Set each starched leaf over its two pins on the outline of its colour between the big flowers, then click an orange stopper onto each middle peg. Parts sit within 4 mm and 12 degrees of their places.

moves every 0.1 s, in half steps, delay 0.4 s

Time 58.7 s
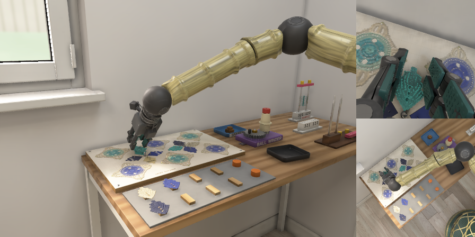C516 R466585476465575557585500553035e594496470

hold
hold
R500500498500500498512
hold
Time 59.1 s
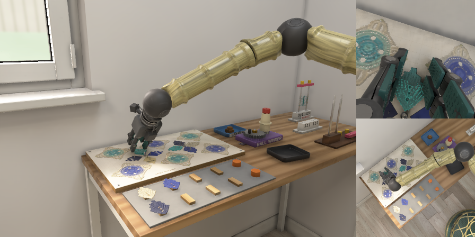C516 R466588477465575557585500553035e594497470

hold
R500500500
R502496498
R506480487
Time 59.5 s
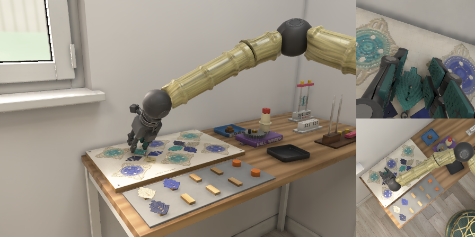C516 R466588476465575557585499553039e593497470

R515464472
R528458446
R541466422e514468496
R547478410500500500500
R548486403
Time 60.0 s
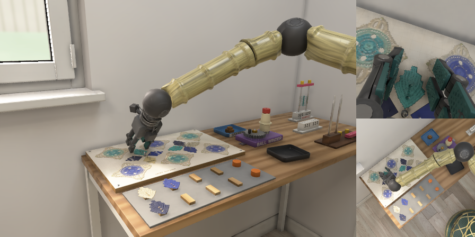C516 R466587476466575557585499553047e594496470

R548492401500500500500
R548498401
R550504401
R549508405500500500500
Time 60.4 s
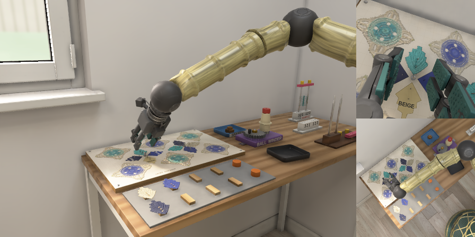C516 R475579460465575557585500553047e597489469

R544512412
R537516423
R527518444
R518518464
